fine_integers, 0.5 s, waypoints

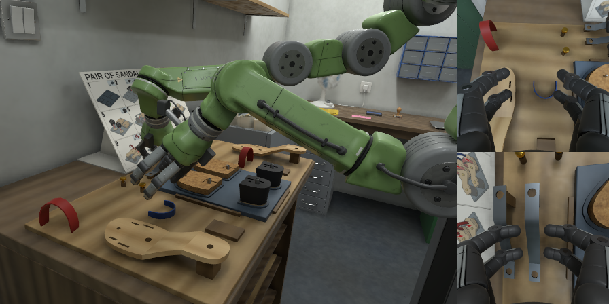R 632 -10 38, 16 -41 -90, -99 -2 -17, 29, tips 19 -23 130, 18 23 130, -18 23 131, -18 -23 131. L 493 211 106, 62 0 -78, 0 -100 -1, 68, tips 18 42 147, 18 -42 147, -18 -42 146, -18 42 146. Base. Camera 155 671 365, 36 -87 -33, -91 -41 7
63237,-980,3787,20399,-20662,6185,2929,1860,-2275,13049,1842,2254,13050,-1842,2269,13064,-1842,-2268,13063,49325,21102,10583,-29609,98,-10308,6777,1812,4212,14686,1842,-4165,14665,-1842,-4151,14621,-1842,4191,14628,0,0,0

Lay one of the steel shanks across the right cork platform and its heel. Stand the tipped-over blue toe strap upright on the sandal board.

63247,-950,3794,20402,-20663,6190,2938,1860,-2260,13046,1842,2313,13010,-1842,2243,13025,-1842,-2242,13024,49661,18251,6610,-25082,-105,-18834,6821,1812,4231,14687,1842,-4198,14667,-1842,-4185,14623,-1842,4262,14628,-2,-2,1
